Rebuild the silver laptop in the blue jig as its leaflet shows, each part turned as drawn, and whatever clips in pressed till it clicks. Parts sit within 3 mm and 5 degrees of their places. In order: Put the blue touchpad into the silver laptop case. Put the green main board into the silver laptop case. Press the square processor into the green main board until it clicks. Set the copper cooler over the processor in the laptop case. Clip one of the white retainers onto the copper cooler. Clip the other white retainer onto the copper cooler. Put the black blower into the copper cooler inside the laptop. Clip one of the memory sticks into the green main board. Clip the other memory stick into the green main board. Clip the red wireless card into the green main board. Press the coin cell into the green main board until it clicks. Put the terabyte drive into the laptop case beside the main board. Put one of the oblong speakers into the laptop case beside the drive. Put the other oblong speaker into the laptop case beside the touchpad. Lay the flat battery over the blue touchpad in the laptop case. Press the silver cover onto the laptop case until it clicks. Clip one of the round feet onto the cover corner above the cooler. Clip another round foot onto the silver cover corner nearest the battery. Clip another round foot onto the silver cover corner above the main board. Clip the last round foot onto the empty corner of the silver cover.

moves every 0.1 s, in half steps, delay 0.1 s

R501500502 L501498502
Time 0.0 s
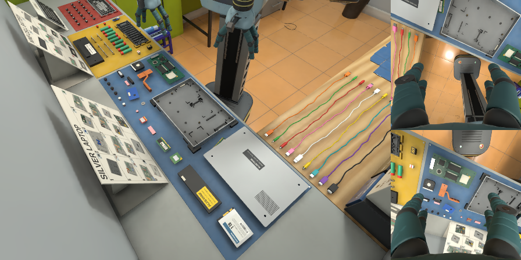C556 R457624457500600500586500449112t519434631i519566631m481566631r481434631e430568529 L534616408500600500414500551112t519566631i519434631m481434631r481566631e609574419

B502503498
B507509492
B514518484
B520528477
B526536470
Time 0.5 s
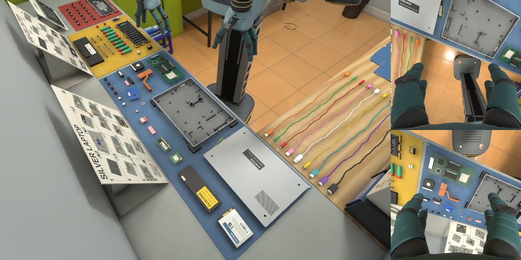C556 R457624455500600500584500446112t519434631i519566631m481566631r481434631e432568527 L532615403500600500416500554112t519566631i519434631m481434631r481566631e608574413

B531541465
B536546461
R500498503 B538549458
L500500503 B539551456
B539551456
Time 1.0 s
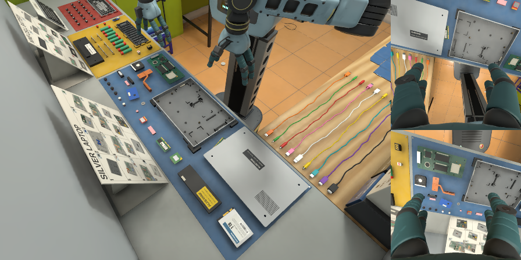C556 R458624439500600500576500435112t519434631i519566631m481566631r481434631e443568516 L526616376500600500424500565112t519566631i519434631m481434631r481566631e602574378

B538549457
B535545460
B531540465
B526534471
B520527477
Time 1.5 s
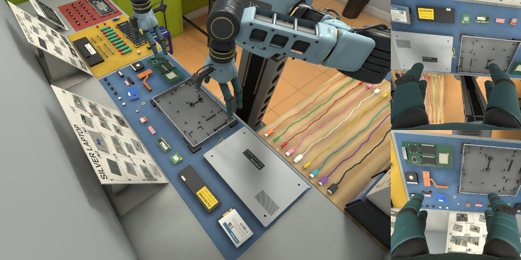C556 R457624423500600501565500424112t519434631i519566631m481566631r481434631e454568502 L514616351500600501435500576112t519566631i519434631m481434631r481566631e590574341

B514519484
B507509492
hold
hold
hold
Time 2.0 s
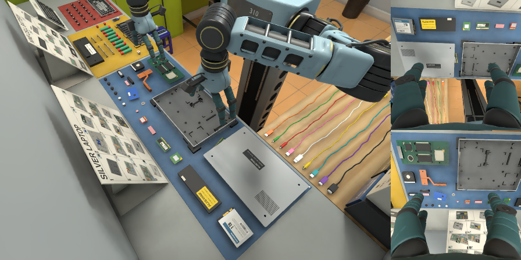C556 R456624420500600500562500421112t519434631i519566631m481566631r481434631e457568497 L511616346500600500438500579112t519566631i519434631m481434631r481566631e584573329

hold
hold
hold
hold
hold
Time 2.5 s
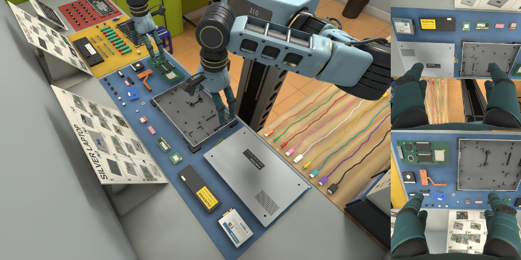C556 R456624420500600500562500421112t519434631i519566631m481566631r481434631e457568497 L510616346500600500438500579112t519566631i519434631m481434631r481566631e584574329

R498504503500496500500t500507500i500493500m500493500r500507500 L501502503t500493500i500507500m500507500r500493500
R492514502500490500500t500512500i500488500m500488500r500512500 L496512500t500488500i500512500m500512500r500488500
R479534503500474500500t500511500 L488530497t500488500i500512500m500512500r500488500
R464556505500458500500t500511499i500489499m500489499r500511499 L479548496501502498500t500489500i500511500m500511500r500489500
R450578508500442500500t500511500i500489500m500489500r500511500 L469566497t500489500i500511500m500511500r500489500
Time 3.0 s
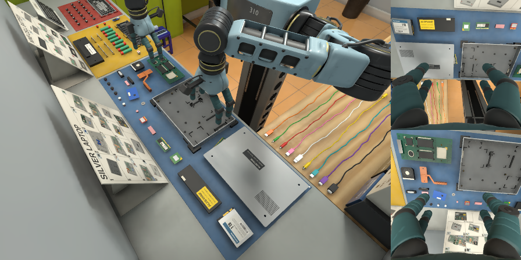C556 R454628420500600500569500428093t519446631i519555631m481555631r481445631e456569497 L509619346500600500438500579093t519554631i519445631m481445631r481555631e583574329

R441592510499432502500t500511500i500489500m500489500r500511500 L463578495502502497500t500489500i500511500m500511500r500489500
R437600510499428502500t500512500i500488500m500488500r500512500 L461584494502502497500t500489500i500511500m500511500r500489500
R436602512499426502500t500512500i500489500m500489500r500511500 L461586494t500489500i500511500m500511500r500489500
R437602510499424502500t500512500i500489500m500489500r500511500 L461586494501504498500t500489500i500511500m500511500r500489500
R437600510499424502500t500512500i500488500m500488500r500512500e488540485 L461586494t500488500i500511500m500511500r500489500e455528504
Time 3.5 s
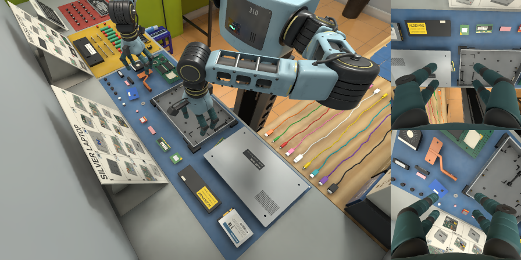C556 R440649422501600500596499472060t519463631i519539631m481539631r481461631e452579497 L500637344503600502440500580061t519538631i519460631m481460631r481540631e575580328

R437600510499424502500t500505500i500488500m500488500r500512500 L461586494503504499500t500488500i500512500m500512500r500488500e452530508
R437600510499426502500t500505500i500495500m500495500r500505500 L461588494t500488500i500512500m500512500r500488500
R442590509499434502500t500503500i500495500m500495500r500505500 L459588493503502499500t500494500i500512500m500512500r500488500
R452574508498446503500t500509498i500489497m500489497r500511497 L459586493501502498500t500496500i500506500m500506500r500494500
R471550505498464503500t500501499i500498499m500498499r500502499 L461586494t500498499i500503499m500503499r500497499
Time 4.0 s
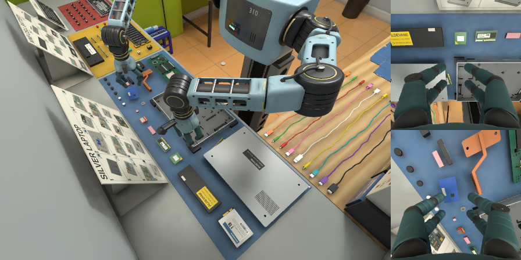C556 R427670424501600501597499526039t519473631i519528631m481528631r481472631e449589493 L491656343506600504441500581030t519522631i519476632m481476632r481524632e565587330

R486530503499480502500t500499500i500499500m500499500r500501500 L464584494500502500500t500493498i500507497m500507497r500493497
R496512502499490502500t500497501 L468576494500502500500t500499500i500502500m500502500r500498500
L473562495502502501500
L483542497
L491524499
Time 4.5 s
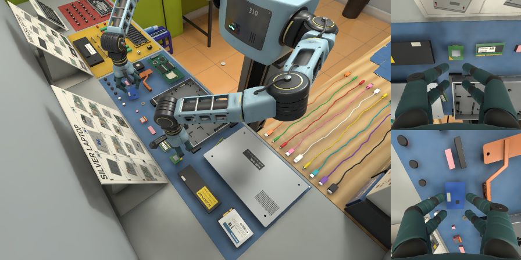C556 R423676424500600500592500538036t519474631i519526631m481526631r481474631e449592491 L483673341507600505443500582024t519520631i519480631m481480631r481520631e554597334

R503498499
hold
hold
L502500501500500500500
hold
hold
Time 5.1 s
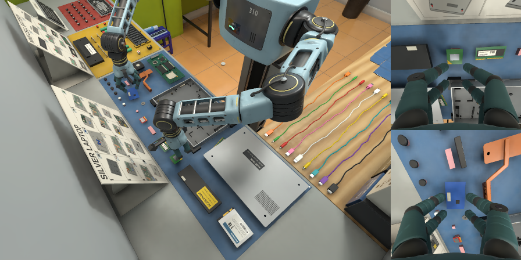C556 R423676424500600500592500538036t519474631i519526631m481526631r481474631e449592491 L483675341507600505443500582025t519520631i519479631m481479631r481521631e553599335

L503498499
hold
hold
R504496500
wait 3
R500508500
R497518501500502500500
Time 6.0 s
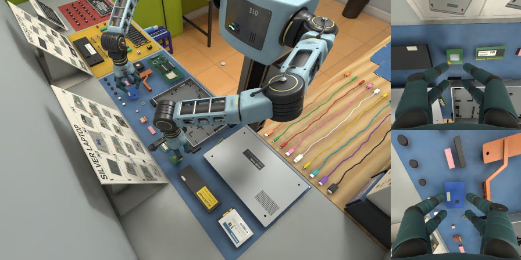C556 R424675424500600500592500538036t519474631i519526631m481526631r481474631e449592492 L483675341507600505443500582025t519520631i519479631m481479631r481521631e553599335

R497528501
R502532501
R503534499
R503532499
R502526501
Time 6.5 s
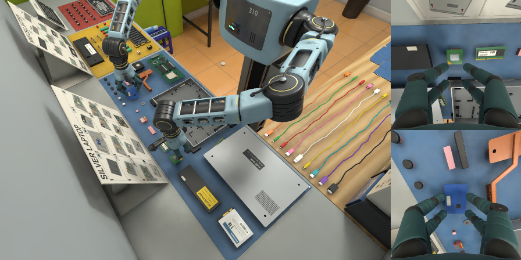C556 R423681424500600500593500537036t519474631i519526631m481526631r481474631e449595490 L483675341507600505443500582025t519520631i519479631m481479631r481521631e553599335

R502516501
hold
hold
R502504501t500505500i500495500m500495500r500505500
hold
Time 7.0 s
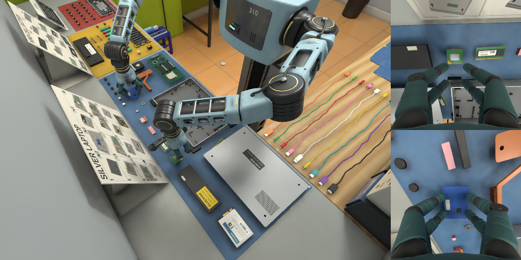C556 R423685424500600500593500538036t519474631i519526631m481526631r481474631e448597489 L483675341507600505443500582025t519520631i519479631m481479631r481521631e553599335

Rt500505500
Rt500505500i500495500m500495500r500505500
Rt500501500i500495500m500499500r500501500
Rt500504498i500494498m500494498r500506498
Rt500508497i500488496m500487496r500512496
Rt500512496i500482494m500482494r500518494
R503500502
R503492502
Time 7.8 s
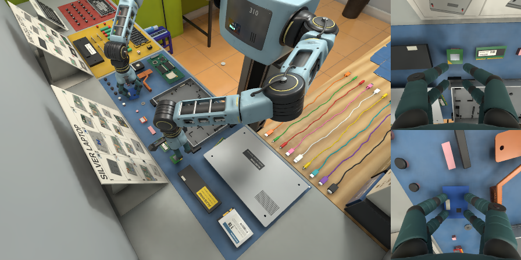C556 R423685424500600500593500538029t519478631i519522631m481523631r481478631e448597489 L483675341507600505443500582025t519520631i519479631m481479631r481521631e553599335

R504474500
R511454498500498500500
R534444491e502468504
R564444481500494500500
R600458469502492501500
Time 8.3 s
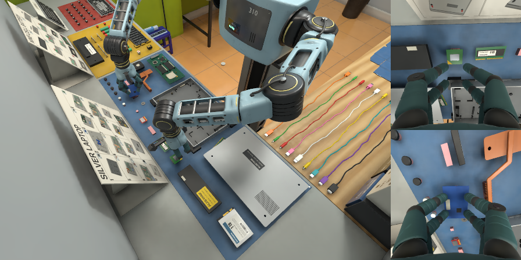C556 R426677423500600499592500538029t519478631i519522631m481523631r481478631e449594491 L483675341507600505443500582025t519520631i519479631m481479631r481521631e553599335

R627476460503490499500
R645490454501488498500
R653496453499486497500
R656498452499486497500
R658498453501486498500e508486420
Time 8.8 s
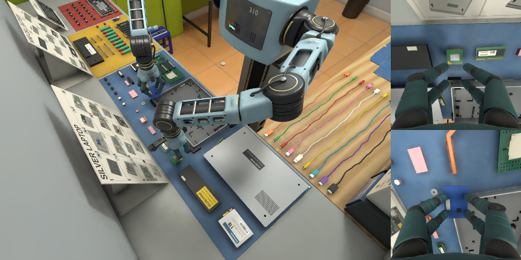C556 R455673414500600500589500546029t519478631i519522631m481523631r481478631e449589486 L483675341507600505443500582025t519520631i519479631m481479631r481521631e553599335

R659500451501488498500
R657500450498488499500
R656504452498486499500
R652512454499486497500
R633526461499488497500
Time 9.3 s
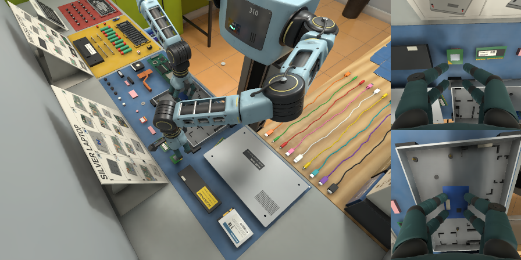C556 R488674403499600500584501555029t519478631i519522631m481523631r481478631e453587465 L483675341507600505443500582025t519520631i519479631m481479631r481521631e553599335

R609538467499492497500
R571536478
R540528490
R515516498498498499500
hold
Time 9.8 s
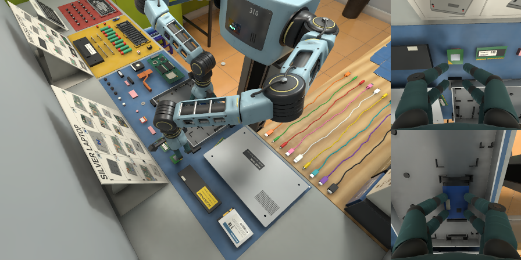C556 R506680397500600501581500559029t519478631i519522631m481523631r481478631e460592448 L483675341507600505443500582025t519520631i519479631m481479631r481521631e553599335

hold
hold
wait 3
R500500504
hold
hold
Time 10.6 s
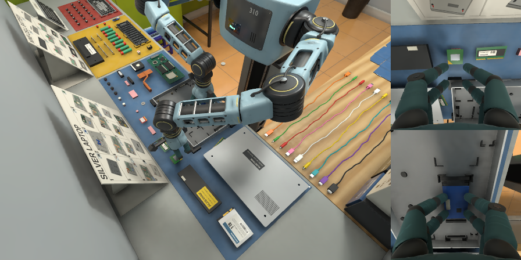C556 R506681397500600500581500559029t519478631i519522631m481523631r481478631e460592448 L483675341507600505443500582025t519520631i519479631m481479631r481521631e553599335

R500498500
hold
hold
R501502503
R500506504
R500510504
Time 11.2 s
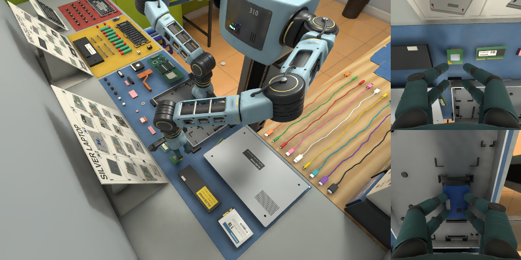C556 R506681397500600500581500559029t519478631i519522631m481523631r481478631e460592448 L483675341507600505443500582025t519520631i519479631m481479631r481521631e553599335

R501512503
R502512501
R502510501
R501510503
R501508503
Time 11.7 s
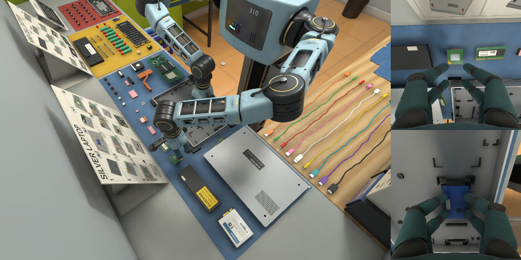C556 R506683398500600500581500559029t519478631i519523631m481523631r481478631e460594448 L483675341507600505443500582025t519520631i519479631m481479631r481521631e553599335

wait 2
Rt500510497i500484495m500484495r500516495
R502498501t500505498i500491497m500491497r500509497
Rt500499500i500499499m500499499r500500499
Rt500498500i500502500m500502500r500497500
R501496503t500497500
R501494503
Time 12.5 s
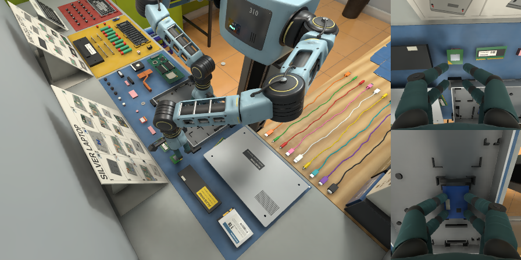C556 R506684398500600500581500559029t519477631i519522631m481523631r481477631e460594448 L483675341507600505443500582025t519520631i519479631m481479631r481521631e553599335

R501492503t500499500
R502488501e499490502
R502474501e501480503
R502460501
R501452503
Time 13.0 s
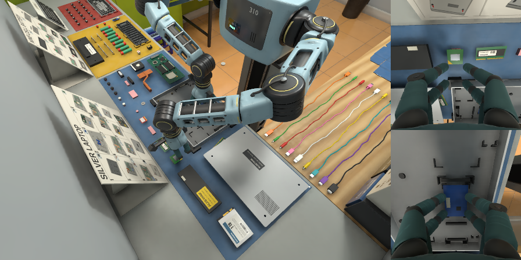C556 R506682398500600500581500559033t519475631i519524631m481524631r481475631e460592448 L483675341507600505443500582025t519520631i519479631m481479631r481521631e553599335

R499450502
R501466503
R502482501
hold
hold
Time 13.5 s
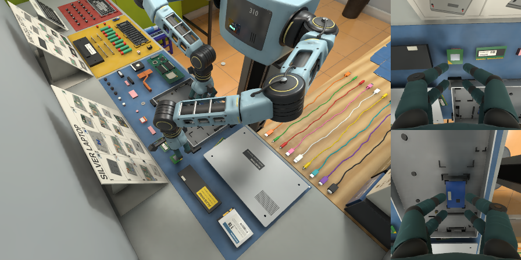C556 R506673398500600500581500559033t519475631i519524631m481524631r481475631e460588450 L483675341507600505443500582025t519520631i519479631m481479631r481521631e553599335

hold
Rt500498501i500502501m500502501r500498501
Rt500488503i500512503m500512503r500488503
Rt500474503i500527503m500527503r500473503
Rt500465500i500536500m500536500r500464500
Rt500470497i500532497m500532497r500468497
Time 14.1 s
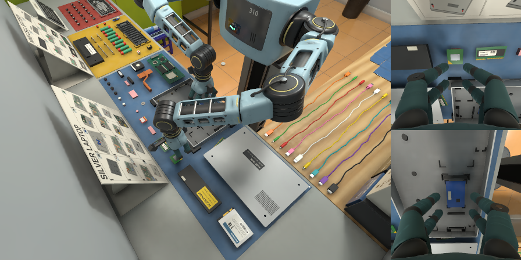C556 R506673398500600500581500559065t519458634i519539635m481540635r481460634e460588450 L483675341507600505443500582025t519520631i519479631m481479631r481521631e553599335

hold
hold
hold
hold
R497500508t500513500i500488500m500488500r500512500
R493500515i500488500
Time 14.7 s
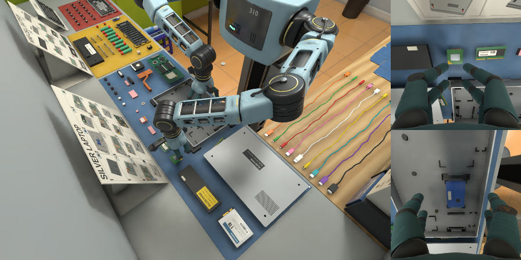C556 R506673398500600500581500559112t519434631i519565631m481566631r481434631e460588450 L483675341507600505443500582025t519520631i519479631m481479631r481521631e553599335

R480498535t500512500i500489500m500489500r500512500
R469498556t500511500i500490500m500490500r500511500
R455500578t500512495i500489499m500489499r500511499
R449500591t500512491i500489496m500489496r500511495
R445500598t500516484i500489490m500489490r500512489
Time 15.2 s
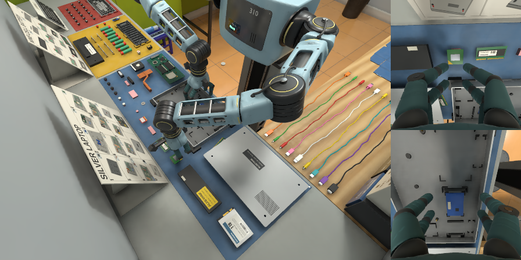C556 R501673406500600500581500559080t519454631i519549631m481549631r481451631e455586459 L483675341507600505443500582025t519520631i519479631m481479631r481521631e553599335

R444500600t500514485i500483482m500483482r500517482e475490614
R443500601t500505493i500486484m500486484e483490620
R443500601t500504495i500496493m500495493r500505493e491500629
R444498600i500496495m500496495r500503495e500524642
R442500598t500504497i500499500m500499500r500501500e513546655
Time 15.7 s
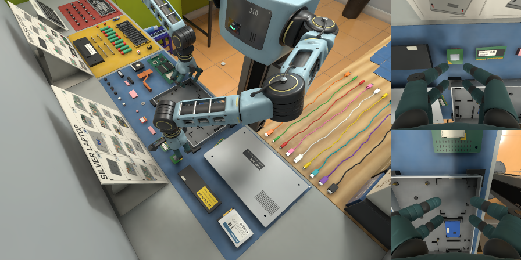C556 R488673427500600499581500559045t519469614i519530615m481530615r481470614e450585485 L483675341507600505443500582025t519520631i519479631m481479631r481521631e553599335

R441500597t500501499i500497497m500498497r500502498e530562661
R436500594m500499498e549562651
R433500595e566554643
R432500596e581544630
R439504601
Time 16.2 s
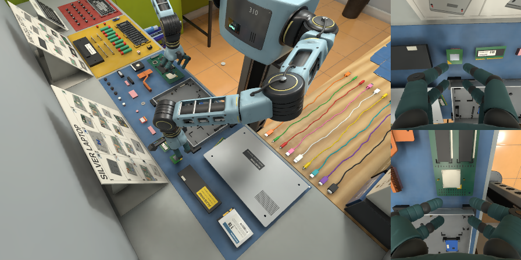C556 R474673448501600499580500559039t519473612i519528612m481528612r481472613e458596520 L483675341507600505443500582025t519520631i519479631m481479631r481521631e553599335

R449510603
R461524591
R472536574
R483536549
R491526525
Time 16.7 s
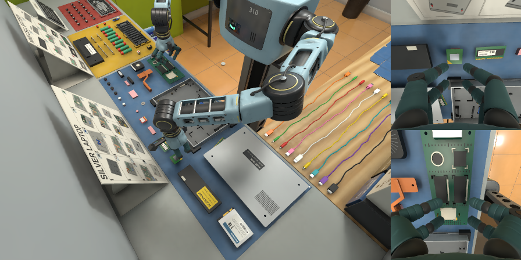C556 R463677468501600499581500559039t519472612i519528612m481528612r481472613e477604542 L483675341507600505443500582025t519520631i519479631m481479631r481521631e553599335

R498514511
hold
hold
hold
hold
